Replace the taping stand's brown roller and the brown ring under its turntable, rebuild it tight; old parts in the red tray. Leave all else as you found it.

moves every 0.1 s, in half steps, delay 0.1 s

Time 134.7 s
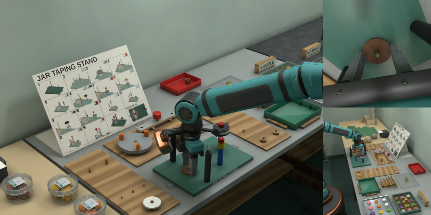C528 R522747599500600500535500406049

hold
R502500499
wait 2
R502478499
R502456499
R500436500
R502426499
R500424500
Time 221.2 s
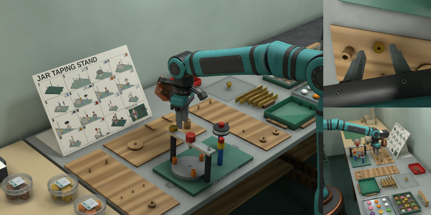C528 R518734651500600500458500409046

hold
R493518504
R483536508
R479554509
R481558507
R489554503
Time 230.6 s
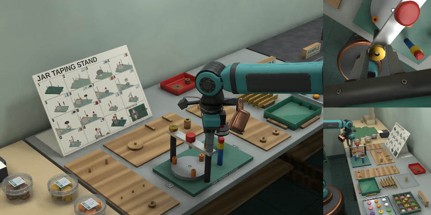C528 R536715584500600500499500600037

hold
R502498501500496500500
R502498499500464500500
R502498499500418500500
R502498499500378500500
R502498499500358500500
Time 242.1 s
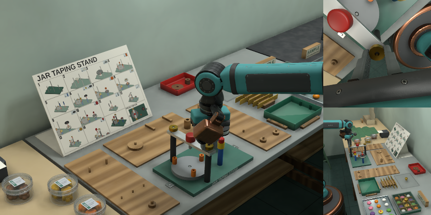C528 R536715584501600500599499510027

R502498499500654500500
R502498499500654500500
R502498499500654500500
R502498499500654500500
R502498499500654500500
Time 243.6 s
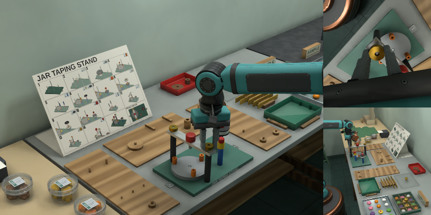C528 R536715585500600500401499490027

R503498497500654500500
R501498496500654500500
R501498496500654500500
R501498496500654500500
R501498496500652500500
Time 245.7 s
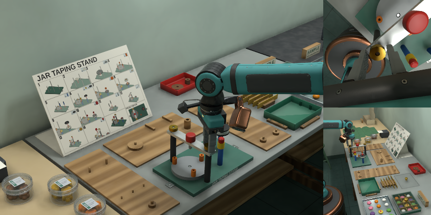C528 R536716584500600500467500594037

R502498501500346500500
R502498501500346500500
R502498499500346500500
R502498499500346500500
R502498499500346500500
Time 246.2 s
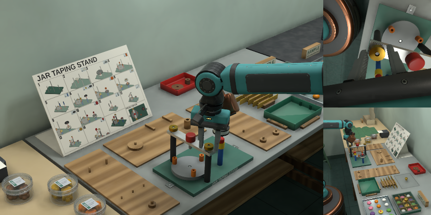C528 R536716584500600500402500520037

R502498499499346502500
R501498498499346502500
R501498498499346502500
R502498499500346500500
R502498499500346500500
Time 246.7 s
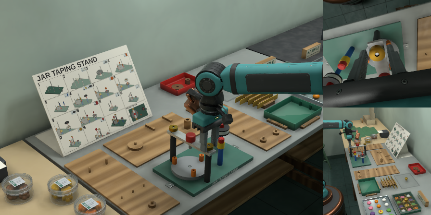C528 R536716584500600499426500432037

R502498501500346500500
R502498501499346502500
R502498501499346502500
R502498499499346502500
R502498499500346500500
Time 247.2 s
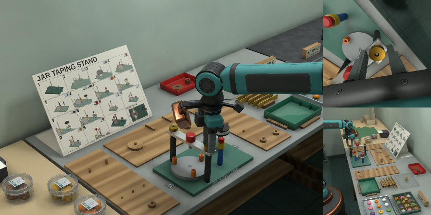C528 R536716584500600500522500402037

R501498498500346500500
R500498500500346500500
R500498500500346500500
R502498501500346500500
R502498499500346500500
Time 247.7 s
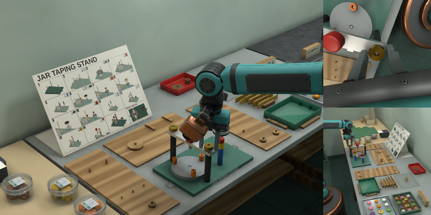C528 R536716584500600500595500470037

R502498499500350500500
R502498499500384500500
R501498498501430498500
R501498498501468498500
R500498500500490500463
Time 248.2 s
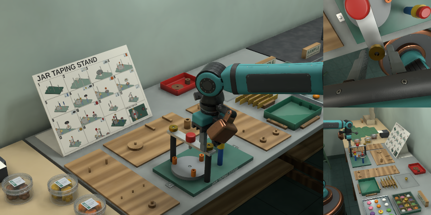C528 R536715584500600500577500563037

hold
hold
R502498499500500500500
R502498499500502500500
R502498499500538500500
R502498499500584500500
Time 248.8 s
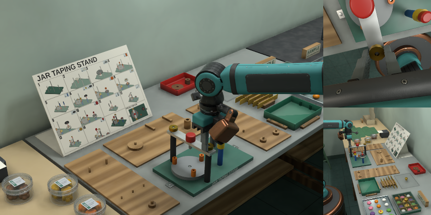C528 R536716584500600500574500567027

R502498499500622500500
R502498499500642500500
R502498499500650500500
R502498499500654500500
R502498499500654500500
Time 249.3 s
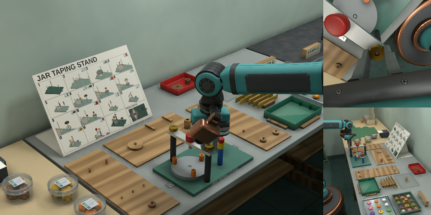C528 R536716584500600500600500500027

R502498499500654500500
R502498499500654500500
R502498499500654500500
R502498499500654500500
R502498499500654500500
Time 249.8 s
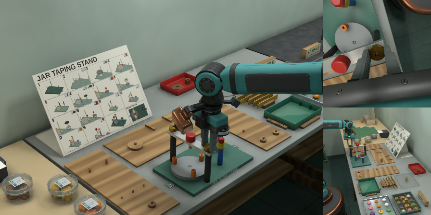C528 R536716584500600500550500413027

R502498499500654500500
R502498499500654500500
R503498497500654500500
R503498497500654500500
R503498497500654500500
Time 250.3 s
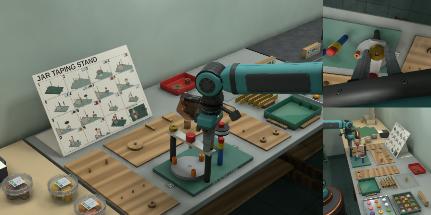C528 R536716585500600500450500413027

R503498497500654500500
R503498497500654500500
R503498497500654500500
R503498497500656500500
R503498497500656500500
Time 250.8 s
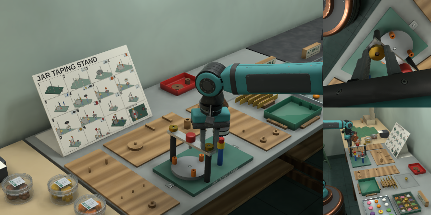C528 R536716585500600500400500500027

R501498496500654500500
R501498496500654500500
R501498496500654500500
R501498496500652500500
R501498498500616500500
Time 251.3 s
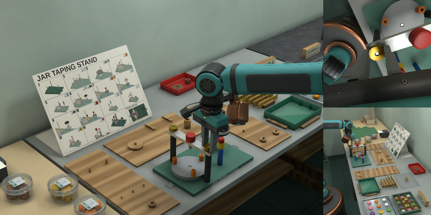C528 R536716585500600500450500587027

R501498498500570500500
R501498498500532500500
hold
hold
hold
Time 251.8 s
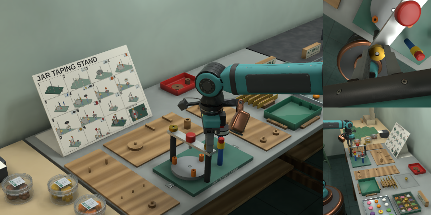C528 R536716585500600500500500600027

R501498498500498500510
hold
R501498498500496500500
R502498499500462500500
R502498499500418500500
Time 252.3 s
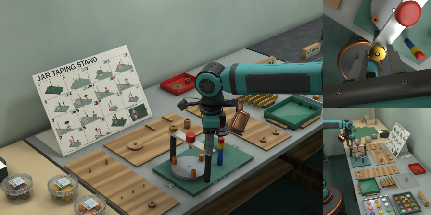C528 R536716584500600500500500600037

R502498499500378500500
R502498499500356500500
R502498499500348500500
R500498500499346502500
R500498500499346502500
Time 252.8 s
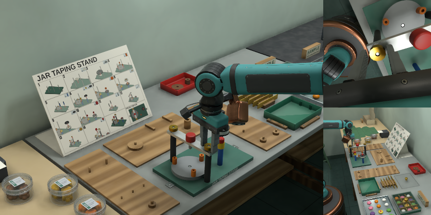C528 R536716584500600500441500580037

R500498500499346502500
R502498499502346501500
R502498499502346501500
R502498499502346501500
R502498499500346500500
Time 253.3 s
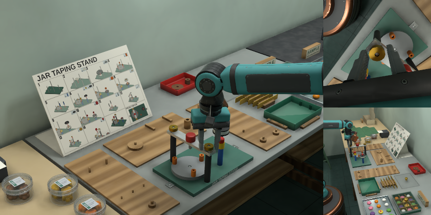C528 R536716584500600500402500478037

R502498499500346500500
R502498499500346500500
R502498499500346500500
R502498499500346500500
R500498500498346499500
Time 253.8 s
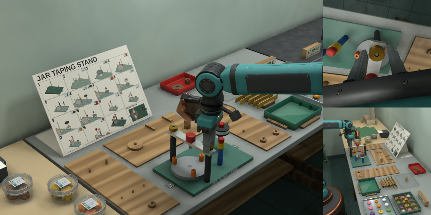C528 R536716584500600500470500405037

R500498500498346499500
R500498500498346499500
R502498499499346502500
R502498499499346502500
R502498499500346500500
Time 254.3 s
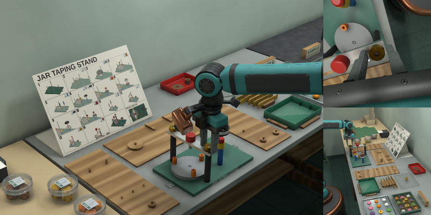C528 R536716584501600500568500426037

R502498501500346500500
R502498501500350500500
R502498501500384500500
R502498499500430500500
R501498498500468500500
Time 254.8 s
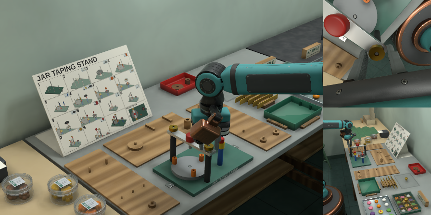C528 R536716584500600500598500518037

R501498498500490500463
hold
hold
hold
R502498501500502500500
R502498501500538500500
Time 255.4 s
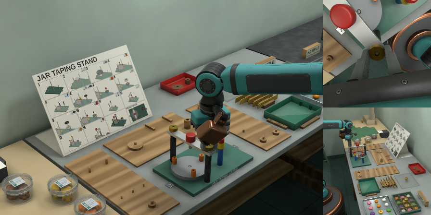C528 R536716584500600500595500531029

R502498501500582500500
R502498499500622500500
R502498499500642500500
R502498499500652500500
R502498499500654500500
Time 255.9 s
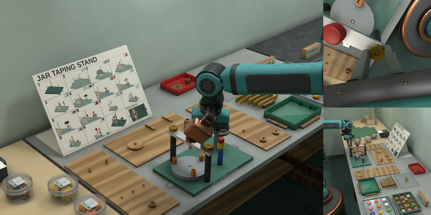C528 R536716584500600500598500479029

R502498499500654500500
R502498499500654500500
R502498499500654500500
R504498499500656500500
R504498499500656500500
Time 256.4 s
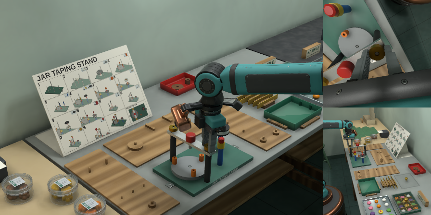C528 R536716584500600500531500405029

R504498499500654500500
R505498497500644500500
R503498497500634500500
R503498497500624500500
R503498497500620500500
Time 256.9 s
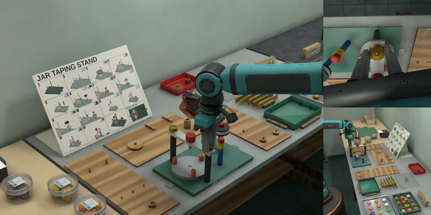C528 R536716585500600500436500423029

R503498497500616500500
R503498497500616500500
R503498497498616499500
R502498499500616500500
R502498501500606500500
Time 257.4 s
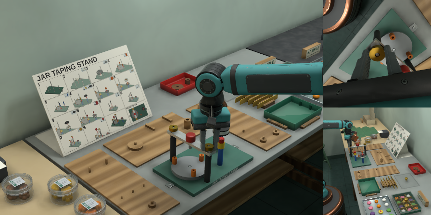C528 R536716584500600500400500492027

R502498501500594500500
R502498499500494500500
hold
R502498499
hold
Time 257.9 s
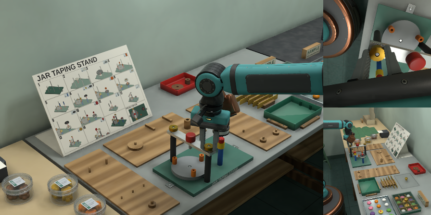C528 R536716584500600500404500529027

hold
R502498499500494500519
hold
hold
hold
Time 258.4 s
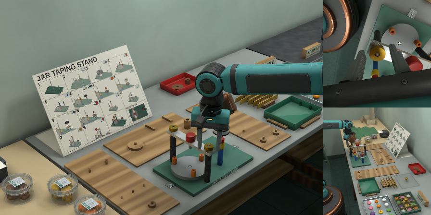C528 R536716584500600500402500521046

hold
hold
R501472498
R502446499
R508420492
R517408482
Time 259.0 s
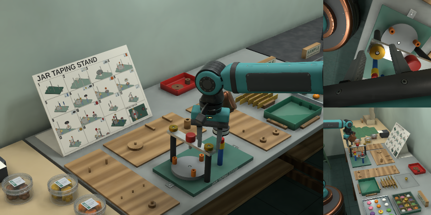C528 R536713584500600500402500520046

R532400465
R544400454500500500540
R546412452500500500540
R538432461500500500540
R524458473500498500536
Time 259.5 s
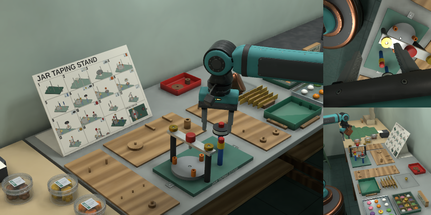C528 R542695578500600500402500520074

R512478487
R506490493498500499500
hold
hold
R502498499
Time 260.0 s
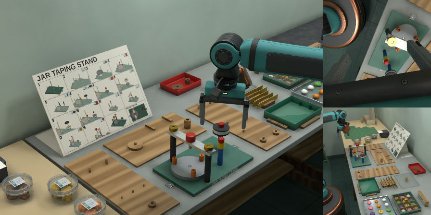C528 R544690575500600500402500519110

hold
hold
hold
hold
hold
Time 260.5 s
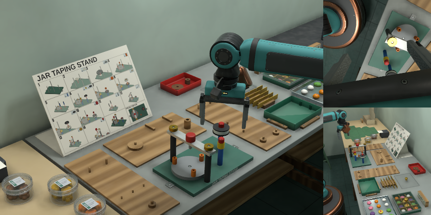C528 R544690575500600500402500519110

hold
hold
hold
hold
hold
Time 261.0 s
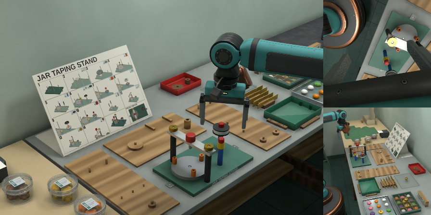C528 R544690575500600500402500519110

done
